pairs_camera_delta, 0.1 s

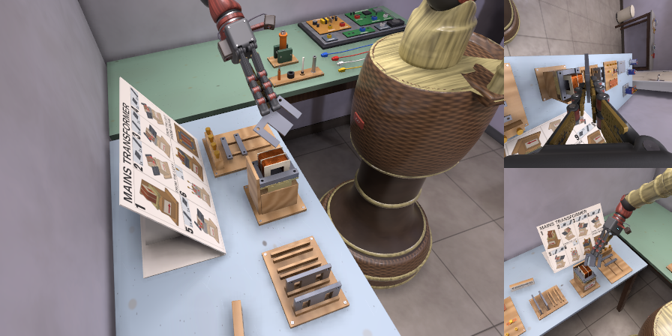R 34 -137 694, 41 91 3, 10 -1 -100, 8. Base. Camera 680, -6 -68 -73

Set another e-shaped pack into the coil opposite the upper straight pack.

position x=-4 y=-26 z=+38 rotation rx=-14.4 ry=+8.0 rz=+6.0 grip=-7 | base forward=+0 left=+0 turn_left=+0.0
